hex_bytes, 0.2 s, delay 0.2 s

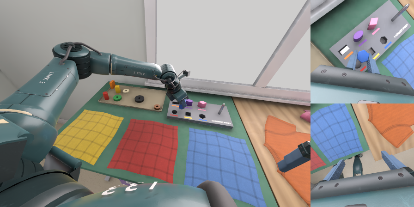R 357 288 83, 0 100 0, 91 0 -41, 110. L 139 391 451, 45 87 20, 40 1 -92, 28. Base. Head 24 41. Camera 1254, 0 66 75, 100 0 0

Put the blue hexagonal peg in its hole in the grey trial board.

80080080080080080000088392F8557BE81686CFFF800800800800800
